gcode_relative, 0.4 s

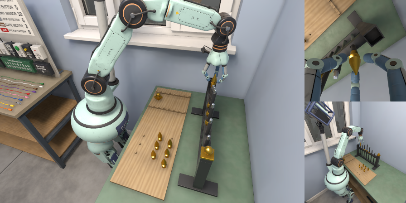R 538 182 314, 5 3 -100, 93 35 6, 37, tips 0 -26 147, 23 13 146, -23 13 147. Base. Camera 488 -555 787, -27 70 -67, 95 32 -5

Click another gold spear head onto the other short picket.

G91 G1 X6.5 Y-22.0 Z52.1 A5.1 B-0.6 C-11.0 S37.1
